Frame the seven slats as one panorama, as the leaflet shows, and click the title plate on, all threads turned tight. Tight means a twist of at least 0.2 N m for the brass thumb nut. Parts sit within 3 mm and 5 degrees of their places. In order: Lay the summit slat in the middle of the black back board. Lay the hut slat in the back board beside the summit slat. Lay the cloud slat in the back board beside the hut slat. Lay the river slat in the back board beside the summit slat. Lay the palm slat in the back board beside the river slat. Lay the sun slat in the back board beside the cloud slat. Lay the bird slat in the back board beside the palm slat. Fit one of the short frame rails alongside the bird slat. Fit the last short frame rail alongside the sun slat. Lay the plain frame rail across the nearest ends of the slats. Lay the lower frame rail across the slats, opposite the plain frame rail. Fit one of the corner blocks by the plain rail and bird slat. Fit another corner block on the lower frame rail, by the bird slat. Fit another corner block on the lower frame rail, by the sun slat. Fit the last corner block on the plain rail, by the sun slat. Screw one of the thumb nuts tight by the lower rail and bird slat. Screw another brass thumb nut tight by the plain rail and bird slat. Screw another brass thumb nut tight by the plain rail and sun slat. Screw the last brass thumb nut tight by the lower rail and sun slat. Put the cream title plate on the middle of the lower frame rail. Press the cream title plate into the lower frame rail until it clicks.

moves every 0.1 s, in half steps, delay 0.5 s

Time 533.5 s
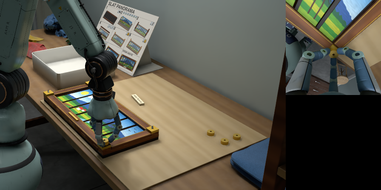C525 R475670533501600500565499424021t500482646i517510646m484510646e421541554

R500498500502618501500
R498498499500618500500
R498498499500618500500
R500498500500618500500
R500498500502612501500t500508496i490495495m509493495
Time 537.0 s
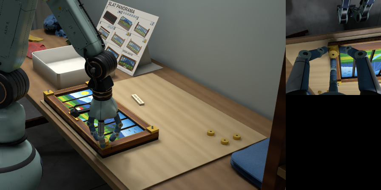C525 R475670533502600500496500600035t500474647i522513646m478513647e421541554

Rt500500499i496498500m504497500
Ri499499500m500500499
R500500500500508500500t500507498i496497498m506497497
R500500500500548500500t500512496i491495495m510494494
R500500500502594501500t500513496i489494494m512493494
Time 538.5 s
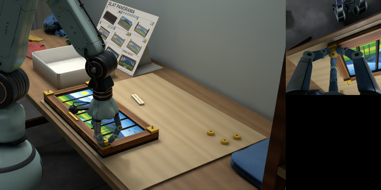C525 R475670533501600500543500590021t500482647i516509646m484510647e421541554

R500500500501620498500
R500500500501618498500
R500500500502618501500i487493493m512490493
R500500500502618501500
R500500500500618500500
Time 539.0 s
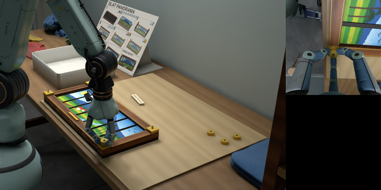C525 R475670533501600500600499502021t500482647i516509646m484510646e421541554

R500500500500618500500
R500500500501618498500
R498500499501618498500
R498500499502620501500
R498500499502620501500
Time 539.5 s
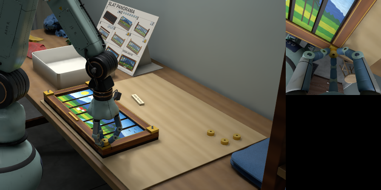C525 R475670533501600500546499411021t500482647i516509646m484510646e422541554

R498500499500618500500
R498500499500618500500
R498500499502618501500
R498500499502612501500t500509496i490496495m509492495
R499500502500574500500t500503499i497498499m503497499
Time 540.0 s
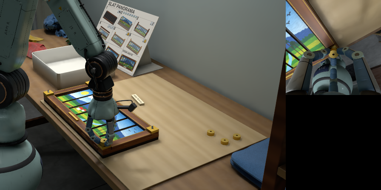C525 R475670533502600500441501420021t500482647i516509646m484510646e421541554

Rt500499500i501500500m499501500
R500500500499462502500t500497500i503501500m497502500
R500500500499408502500t500495500i504503500m496503500
R500500500500384500500t500493499i506504500m494503500
R500500500498380499500t500495499m496502500
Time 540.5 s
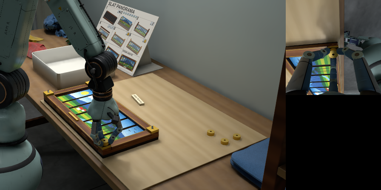C525 R475670532502600500401502511021t500482647i516509646m484509646e421541554

R500500500498380499500t500498499i502501500m498501500
R500500500500380500500
R500500500500380500500t500501500
R500500500500380500500
R500500500500382500500
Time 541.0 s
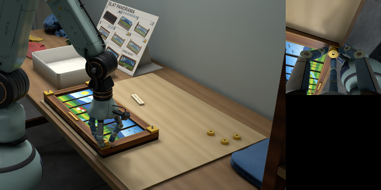C525 R475670532501600500412501453033t500475647i521512646m479512647e422541554

R500500500500380500500
R500500500498380499500
R500500500498380499500
R500500500500380500500
R500500500500380500500
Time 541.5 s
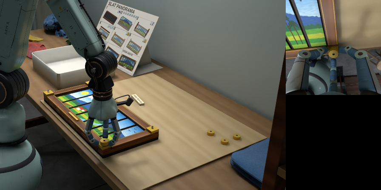C525 R475670533501600500505500400035t500474646i522513646m478513647e421541554

R500500500498380499500
R500500500498382499500
R500500500499382502500
R500500500499380502500
R500500500498380499500
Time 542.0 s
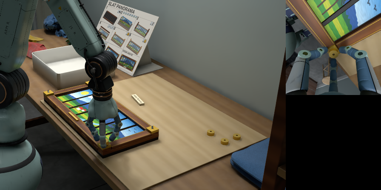C525 R475670533502600500592498461035t500474646i522513646m478513647e421541554

R500500500498382499500
R500500500500380500500
R500500500500380500500
R500500500498382499500
R500500500498380499500t500505500i496498500m504497500
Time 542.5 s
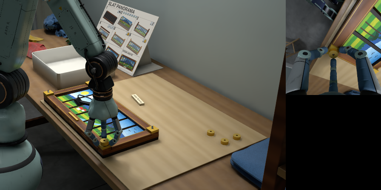C525 R475670533501600500575499566035t500474646i522513646m478513647e422541554

R500500500498380499500
R500500500500390500500i496498500m504497500
R500500500500430500500t500505500i496498500m505497500
Rt500505500i496498500m505498500
R500500500500496500500t500499500i496498500m505498500
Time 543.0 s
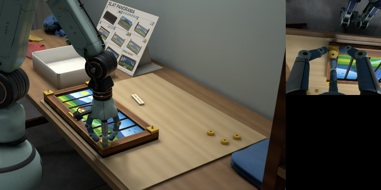C525 R475670533502600500473501596035t500475646i522513646m478513647e421541554

Rt500502499i499499499m502499499
Rt500506497i494496497m507496496
R500500500500508500500t500511495i489493494m512493493
R500500500500550500500t500516493i482490490m519489489
R500500500500594500500t500517492i481489489m520488488
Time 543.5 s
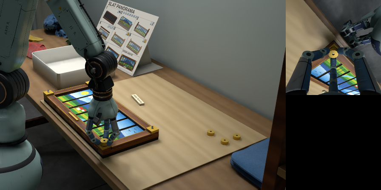C525 R475670533502600500421501561023t500480647i517510647m483510647e421541554

R500498500500614500500
R500498500502618501500
R500498500502618501500i481490489m519487488
R500498500502620501500
R500498500500620500500
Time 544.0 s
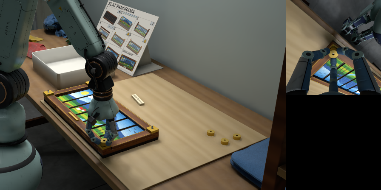C525 R475670533502600500439501579021t500482646i516509646m485509646e421541554

R500498500500618500500
R500500500502620501500
R500500500502620501500
R500498500500618500500
R500498500500620500500
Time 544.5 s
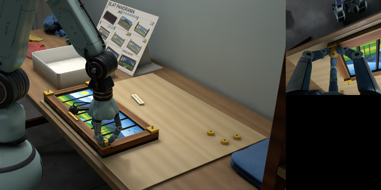C525 R475670532502600500543499590020t500482646i516509646m485509646e422541554

R500500500501620498500
R500500500503618499500
R500498500502620501500
R500498500502620501500
R500500500500618500500i480490488m518487488
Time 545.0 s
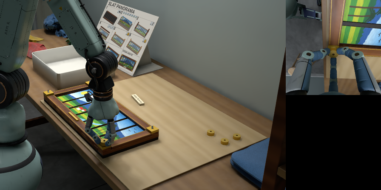C525 R475670532501600499600499502020t500482646i516509646m485509646e422541554

R500500500500620500500
R500498500500620500500
R498498499500620500500
R498500499501618498500
R500500500501618498500
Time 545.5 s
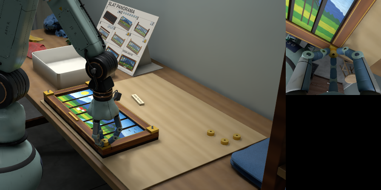C525 R475670532501600500546499411020t500482646i516509646m485509646e422541554

R500498500502620501500
R500498500502620501500
R500500500500618500500
R498500499500612500500t500512495i485493492m514490492
R500498500500576500500t500504499i495497498m505496498
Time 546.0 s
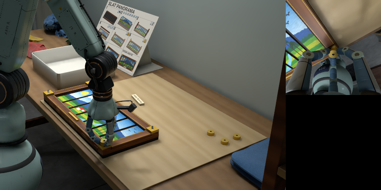C525 R475670532502600500441501420020t500482646i516509646m485509646e422541554

R500498500500528500500t500499500i501500500m499501500
R500500500500462500500t500497500i503501500m498502500
R500500500500408500500t500495500i504503500m496502500
R500500500498384499500t500495500i505503500m495503500
R500500500498380499500
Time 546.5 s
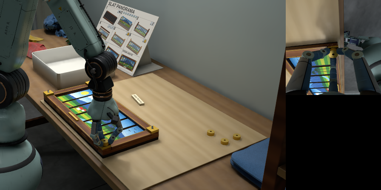C525 R475670532502600500401502512021t500481646i516509646m484509646e422541554

R500500500497380501500
R500500500499380502500m499501500
R500500500500380500500
R500500500500380500500
R500500500500382500500
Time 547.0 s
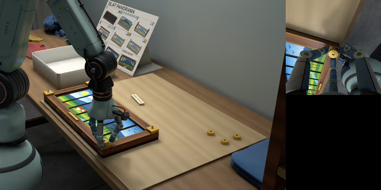C525 R475670532502600500411502454032t500476647i521512646m480511647e421541554

R500500500500380500500
R500500500498380499500
R500500500498382499500
R500500500500380500500
R501500498500380500500
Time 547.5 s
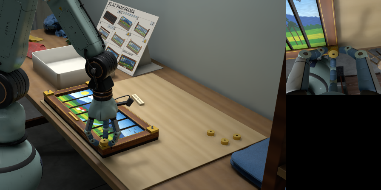C525 R475670533501600500503500400035t500475647i522513646m478513647e422541554

R500500500498380499500
R500500500498380499500
R500500500499380502500
R500500500499382502500
R500500500498380499500
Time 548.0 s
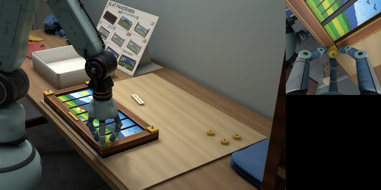C525 R475670533502600500591498460035t500475647i522513646m478513647e422541554

R500500500498382499500
R500500500498380499500
R500500500500380500500
R500500500500380500500
R500500500498382499500t500506500i496498500m505497500
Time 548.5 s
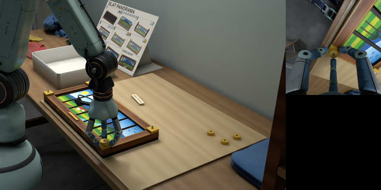C525 R475670532501600500576499564035t500475647i522513646m478513647e422541554

R500500500498380499500
R500500500498388499500t500506500
R500500500500430500500t500506500i496498500m505497500
R500500500500474500500t500501500m505497500
Ri496498500m501500499
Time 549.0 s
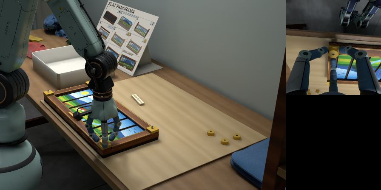C525 R475670532502600500475500597035t500475647i522513646m478513647e422541554

Rt500503499i499499500m503498499
R500500500500508500500t500511496i492495496m511494494
R500500500500548500500t500518492i483490490m520489489
R498500499500590500500t500519491i481489488m522487487
R498500499502610501500t500519490i479488487m522486486
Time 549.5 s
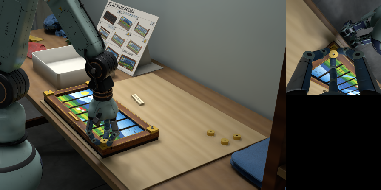C525 R475670532502600500421501561024t500481648i518511647m483510648e422541554

R498500499502612501500t500520489i477487486m524484484
R498500499502614501500t500522487i475486483m527483481
R497500501502616501500t500523487i474485482m528482480
R497500501502614501500
R497500501500614500500
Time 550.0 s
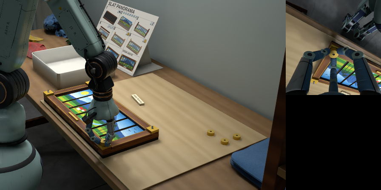C525 R475670532502600500456501590020t500483647i516509646m484510647e421541554

R498500499500612500500
R500500500502612501500
R500500500502614501500
R498500499502612501500
R497500501502598501500
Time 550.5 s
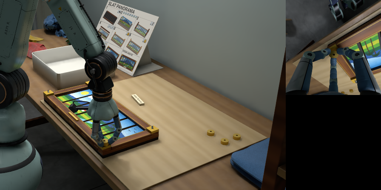C525 R475670532502600500558499582020t500484646i516510646m484510647e422541554

R500500500500580500500
R500500500500566500500t500522488i472486482m526480480
R500500500501554498500t500520489i474489484m523481483
R500500500501532498500t500517492i477492488m519483487
R500500500500510500500t500519490i474490485m521482484
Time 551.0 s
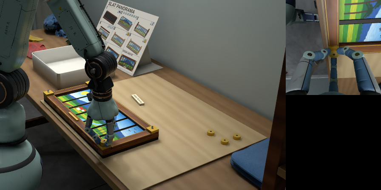C525 R475670532501600500600498492020t500484646i517509646m485510646e422541554

Rt500521488i472488482m524480481
Rt500523487i471488481m525479480
R500500500500504500500
R500500500500518500500i470488481
R500500500500532500500
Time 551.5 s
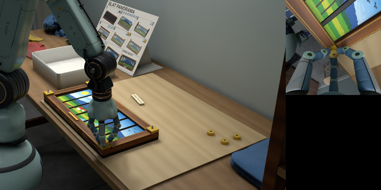C525 R475670532502600500585498448020t500483647i517509646m486510646e421541554

R500500500500538500500
R500500500500538500500
R500500500502540501500
R500500500503540499500
R498500499501540498500i470489481m524478481
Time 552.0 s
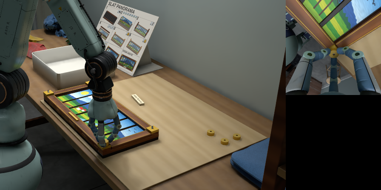C525 R475670532502600499581498441020t500483646i517509646m486510646e422541554

R500500500500540500500
R500500500500540500500
R500500500500538500500
R500500500500524500500
Rt501522488i469491481m522476481
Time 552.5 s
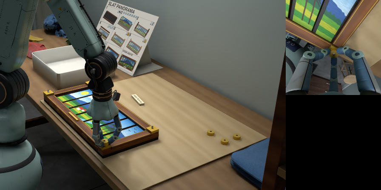C525 R475670533502600500554499416020t500483646i517508646m486510646e422541554

hold
R500500500500502500500t501522488i468492481m522475481
hold
Rt501517491i476490486m520483486
Rt500506498i491498497m506493497
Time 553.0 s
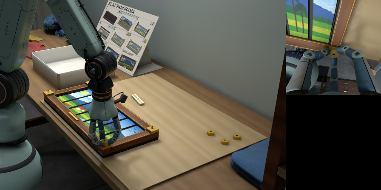C525 R475670533502600500529500404020t500483646i518508646m487511646e422541554

Rt500499500i501500500m499500500
Rt500497500i502502500m497501500
Rt500495500i503503500m495502500
Rt500491500i506506500m491503500
Rt500492500i506506500m491502500
Rt500495500i502503500m495501500
Ri499501500m498499500
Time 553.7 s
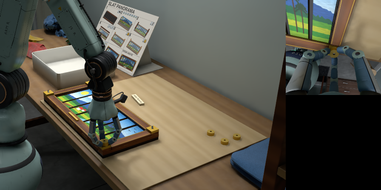C525 R475670533502600500528500404023t500482647i520508647m486512647e422541554

hold
Rt500501500
hold
hold
R500474500
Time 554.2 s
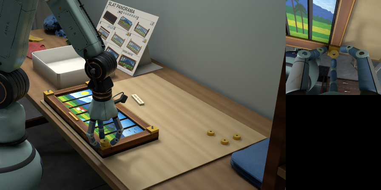C525 R475670533502600500528500404039t500472647i524514646m477514647e422541554

R500452500
R498464499
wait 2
R502500501
hold
R500500500 B503495500
B509487500
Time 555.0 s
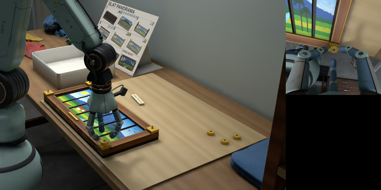C525 R474664533502600500528499404038t500473647i523513646m477513647e416540555

B516479501
B520474501
B522471501
B520472500
B517476500
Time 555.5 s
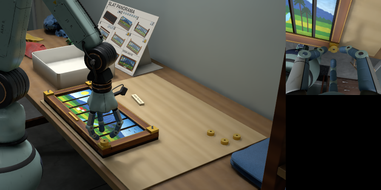C525 R475663532502600500528499404038t500473647i523513646m477513647e417540555

B513483500
B507492500
hold
hold
hold
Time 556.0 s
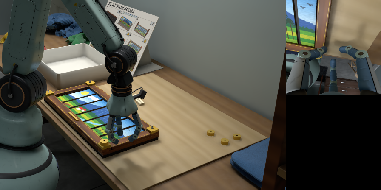C525 R491664527502600500528500404038t500473647i523513646m477513647e432540549

hold
hold
hold
R519502511500482500500t500499500
R542506524500460500500
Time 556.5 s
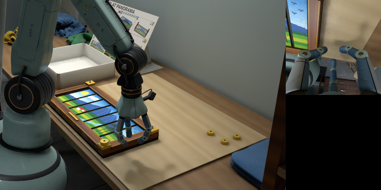C525 R496664525502600500528499404038t500473647i523513646m477513647e438540547

R562508536500438500500
R571510542500420500500
R572510545500408500500
R570510544500402500500
R567508541503400499500
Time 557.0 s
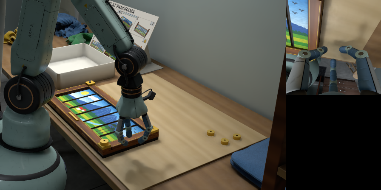C525 R498664526502600500533499406038t500473647i523513646m477513647e439540547

R564508537503402499500
R563508539500402500500
R562508538500400500500
R562508538501400498500
R562508536501400498500
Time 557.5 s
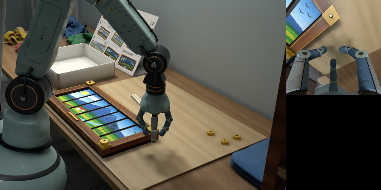C525 R516666537501600500589499454038t500472647i523513646m477513647e453544547

R562510538500402500500
R565510540500400500500
R567510541501400498500
R569508542503400499500
R572510543503404499500
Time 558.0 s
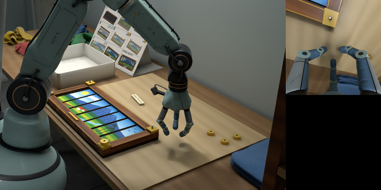C525 R534668547500600500590500545038t500472647i523513646m477513647e466551549

R572510543501412498500
R562508538501432498500
R548506529501454498500
R524504514501476498500
R506502505
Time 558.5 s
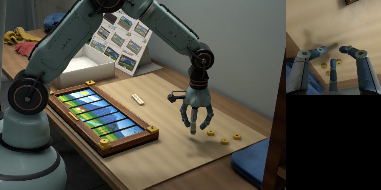C525 R551671558500600500518500598038t500472647i523513646m477513647e479560553

hold
hold
hold
R502514501
R501526503
